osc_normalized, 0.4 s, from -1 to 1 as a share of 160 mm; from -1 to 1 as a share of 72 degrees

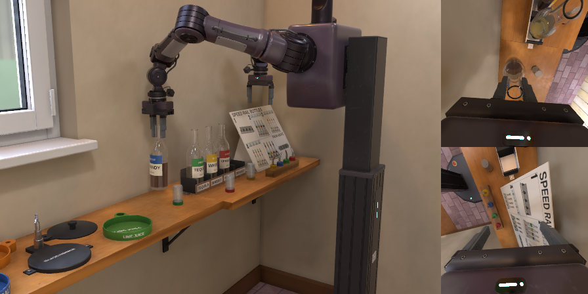R 456 -309 313, 0 0 -100, 98 -17 0, 110. L 546 292 235, 0 -1 -100, -100 -4 0, 29. Base. Camera -502 1476 496, 54 -82 -19, -84 -55 0

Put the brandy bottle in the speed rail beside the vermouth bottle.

[-0.002, -0.001, 0.001, 0.000, 0.000, 0.000, -1.00, -0.454, -0.182, 0.179, 0.001, -0.002, 0.007, 1.00, 0.000, 0.000, 0.000]
